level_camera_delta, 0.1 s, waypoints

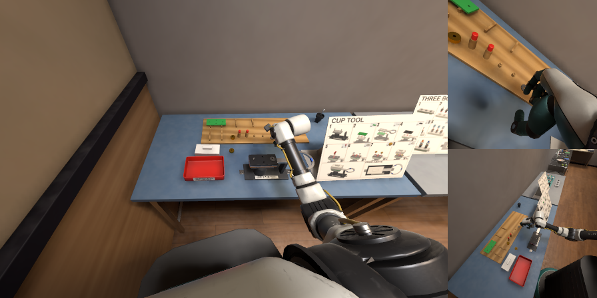R 252 580 539, -1 100 1, -2 -1 100, 19, tips 17 23 106, 17 71 108, 6 44 74, -10 41 64, -22 40 58. Base. Head -15 50. Camera 663, 0 77 64, 100 0 0

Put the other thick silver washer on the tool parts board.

R480463431499500503499t500500501m500500500r500499501l500500501 B500500500 E501501
